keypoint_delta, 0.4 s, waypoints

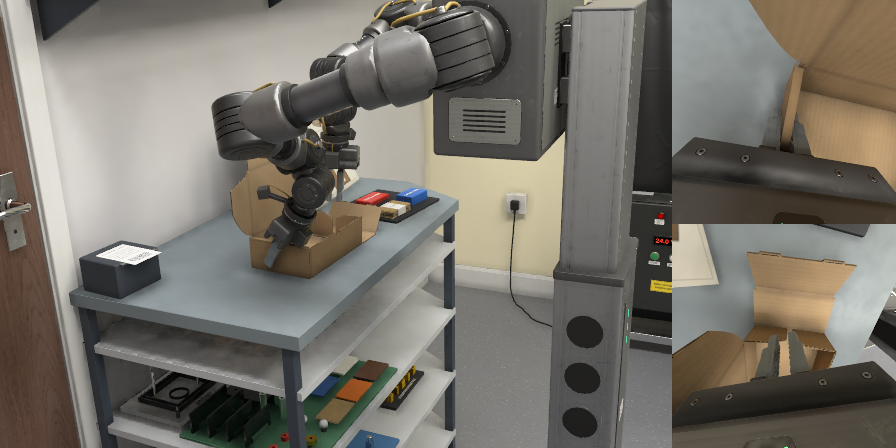R -32 526 1767, -7 100 1, 98 7 -19, 14. L -167 598 1557, -48 83 28, 50 0 87, 10. Base. Camera 628, -2 32 95, 100 5 0

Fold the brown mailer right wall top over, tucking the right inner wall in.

R512499545516501473503498508 L492508475489496494495496501 B500500500
